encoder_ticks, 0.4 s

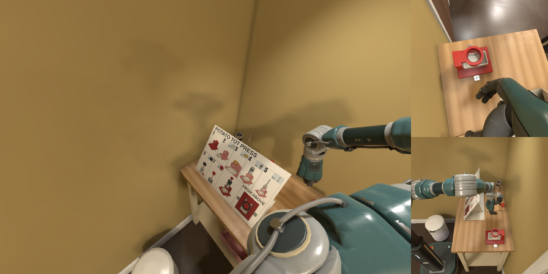R joints 45 128 -91 107 -86 52 32, 100 -655 197, 26 -60 -76, -60 52 -61, 60, tips 15 9 124, 23 84 125, 6 84 125, -10 40 66, -21 39 59. Torso joints 780. Base. Camera 112 -64 712, 57 -52 -64, -68 -73 0
2564,3507,1009,3265,1065,2639,2412,60,15,9,124,23,84,125,6,84,125,-10,40,66,-21,39,59,780,0,0,2048

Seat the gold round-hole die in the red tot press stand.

2697,3431,1060,3105,1247,2629,2461,60,15,10,124,23,84,125,6,85,125,-10,40,66,-21,39,59,780,0,0,2048
